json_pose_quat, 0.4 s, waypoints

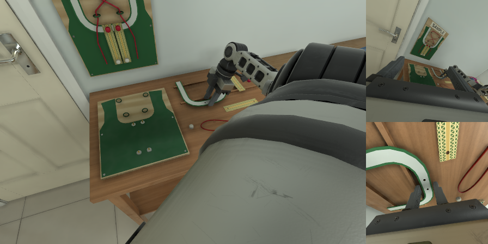R 326 -537 822, 19 28 -94, -83 55 0, 32. L 398 93 1147, 55 -83 -7, -78 -54 32, 110. Base. Head -52 52. Camera 87 -59 1343, 38 -48 -79, -78 -62 0
{"right": {"position": [0.326, -0.537, 0.822], "rotation": [0.152, -0.465, 0.868, 0.082], "gripper": 0.032}, "left": {"position": [0.398, 0.093, 1.147], "rotation": [0.418, 0.692, -0.236, 0.539], "gripper": 0.110}, "base": [0.000, 0.000, 0.000], "head": [-0.902, 0.907]}

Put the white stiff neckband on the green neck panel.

{"right": {"position": [0.326, -0.537, 0.816], "rotation": [0.151, -0.466, 0.868, 0.082]}, "head": [-0.901, 0.906]}
